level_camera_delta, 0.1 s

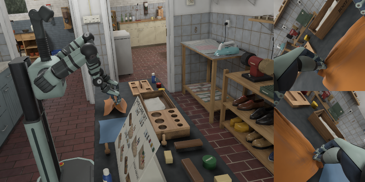R -197 657 1381, 1 100 1, 99 -1 13, 0, tips 13 36 105, 18 47 107, 4 48 105, -10 40 103. L -219 656 1556, 1 100 0, -99 1 -12, 0, tips 15 -35 106, 18 -47 107, 4 -44 107, -11 -38 102. Base. Camera 728, -3 39 92, 100 8 0

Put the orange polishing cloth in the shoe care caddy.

R500498500t504534480i498476489m500491496r500500500 L501498501t503461479i498525488m500513493r500500500 B500500500
